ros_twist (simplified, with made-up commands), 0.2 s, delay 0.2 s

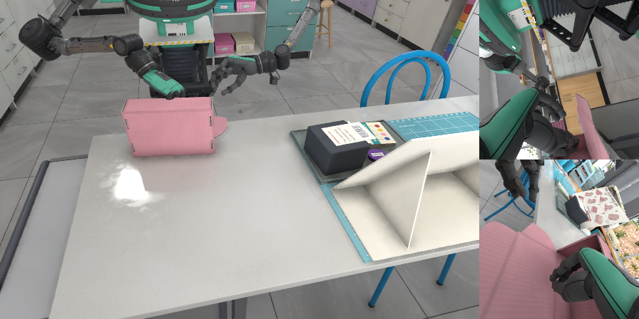R 511 -38 802, 26 -4 -96, 44 90 8, 0, tips 15 42 123, 24 51 126, 6 50 125, -9 40 59, -21 41 54. L 399 110 823, 52 -74 -43, 76 63 -16, 24, tips 15 -24 124, 24 -62 125, 6 -63 126, -10 -41 66, -21 -40 59. Base. Camera 1272 -10 1284, -74 16 -65, 20 98 2

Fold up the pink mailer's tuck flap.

right_twist: {linear: {x: 0.000, y: 0.000, z: 0.000}, angular: {x: 0.00, y: 0.00, z: 0.00}}
right_gripper: {position: 0.000}
right_thumb: {thumb_x: 0.000, thumb_y: 0.000, thumb_z: 0.000}
right_index: {index_x: 0.000, index_y: 0.000, index_z: 0.000}
right_middle: {middle_x: 0.000, middle_y: 0.000, middle_z: 0.000}
right_ring: {ring_x: 0.000, ring_y: 0.000, ring_z: 0.000}
right_little: {little_x: 0.000, little_y: 0.000, little_z: 0.000}
left_twist: {linear: {x: -0.011, y: 0.001, z: -0.007}, angular: {x: 0.01, y: -0.02, z: -0.10}}
left_gripper: {position: 0.008}
left_thumb: {thumb_x: 0.000, thumb_y: -0.015, thumb_z: 0.000}
left_index: {index_x: 0.000, index_y: 0.015, index_z: 0.000}
left_middle: {middle_x: 0.000, middle_y: 0.018, middle_z: 0.000}
left_ring: {ring_x: 0.000, ring_y: 0.000, ring_z: 0.000}
left_little: {little_x: 0.000, little_y: 0.000, little_z: 0.000}
cmd_vel: {linear: {x: 0.000, y: 0.000}, angular: {z: 0.00}}
